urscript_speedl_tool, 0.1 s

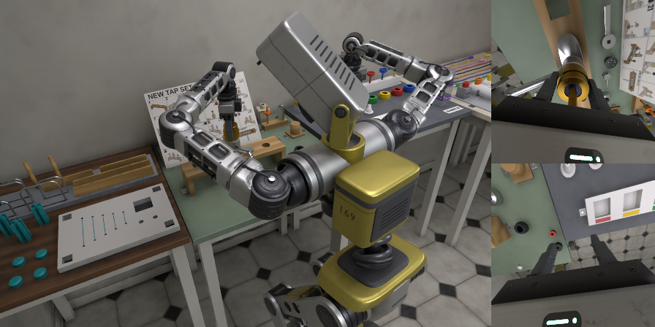R 338 555 1193, 0 100 1, 92 0 40, 65. L -96 567 1040, 0 100 0, 6 0 100, 54. Base. Camera 1535, -5 56 83, 100 8 0

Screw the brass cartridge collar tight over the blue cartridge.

speedl(in_tool([0.000, 0.000, 0.000, 0.00, 0.00, 0.00]), a=5) # right
rq_move(104) # right
speedl(in_tool([0.000, 0.000, 0.000, 0.00, 0.00, 0.27]), a=5) # left
rq_move(152) # left
set_base([0.000, 0.000, 0.00])
